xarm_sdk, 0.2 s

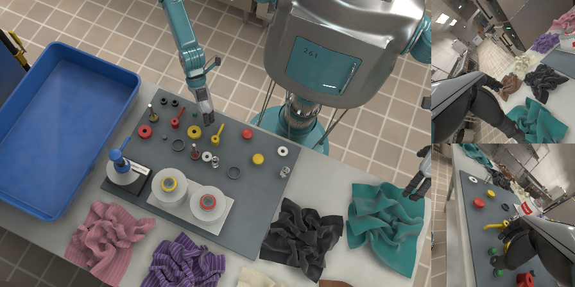R 328 -292 956, 0 0 -100, 77 64 0, 40, tips 15 19 125, 23 74 126, 6 75 125. L 381 318 1244, 0 0 -100, -100 0 0, 96, tips 15 12 123, 21 -106 124, 4 -106 125. Base. Camera 868 -6 2198, -34 -16 -93, -43 90 0
right.set_servo_cartesian([328.4, -292.0, 956.1, -179.8, -0.1, 129.9])
right.set_gripper_position(357)
right.move_thumb(14.8, 19.0, 124.6)
right.move_index(23.4, 74.0, 126.0)
right.move_middle(6.5, 74.5, 125.4)
left.set_servo_cartesian([380.6, 318.3, 1243.9, 180.0, 0.0, -90.0])
left.set_gripper_position(850)
left.move_thumb(15.2, 12.0, 123.1)
left.move_index(21.2, -105.7, 124.2)
left.move_middle(4.1, -106.2, 125.3)
base.move(0.0, 0.0, 0.0)

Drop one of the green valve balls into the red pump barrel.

right.set_servo_cartesian([328.4, -293.0, 937.0, -179.7, 0.2, 130.2])
right.set_gripper_position(298)
right.move_thumb(14.7, 22.5, 124.6)
right.move_index(23.3, 70.4, 126.0)
right.move_middle(6.5, 71.9, 125.4)
left.set_servo_cartesian([380.5, 318.1, 1243.7, 180.0, 0.0, -90.0])
